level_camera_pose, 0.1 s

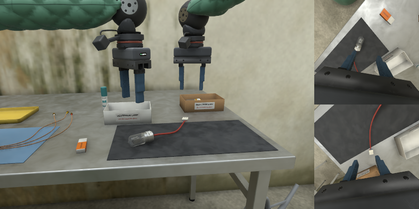R 109 125 609, 0 100 -1, -98 0 22, 50. L -67 123 489, 0 100 0, -62 0 78, 59. Camera 1033, 0 29 96, 100 2 0
R527531402500600499402500522050 L483531372500600500438500578059

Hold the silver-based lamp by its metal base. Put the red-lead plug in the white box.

R525539406500600500403500526050 L491539370500600500447500585059
